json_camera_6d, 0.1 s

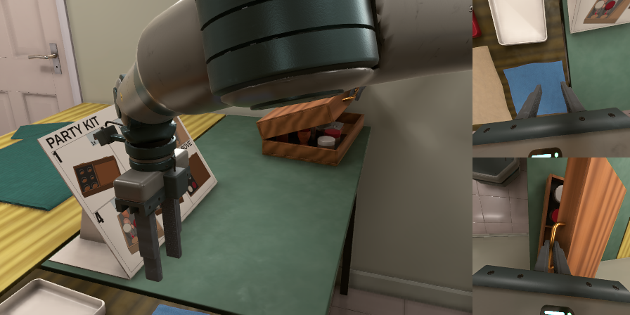R 396 -207 1427, -21 84 49, -87 -39 29, 11. L -113 161 667, 3 92 39, 37 -37 85, 50. Base. Camera 558, -3 -92 -39
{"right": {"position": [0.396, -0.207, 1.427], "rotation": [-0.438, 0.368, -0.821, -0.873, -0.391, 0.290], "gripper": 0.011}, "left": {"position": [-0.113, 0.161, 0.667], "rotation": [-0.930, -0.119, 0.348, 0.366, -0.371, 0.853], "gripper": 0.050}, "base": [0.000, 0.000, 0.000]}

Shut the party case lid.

{"right": {"position": [0.416, -0.163, 1.436], "rotation": [-0.447, 0.358, -0.820, -0.871, -0.385, 0.306], "gripper": 0.000}, "left": {"position": [-0.113, 0.161, 0.667], "rotation": [-0.930, -0.118, 0.348, 0.366, -0.371, 0.853], "gripper": 0.050}, "base": [0.000, 0.000, 0.000]}
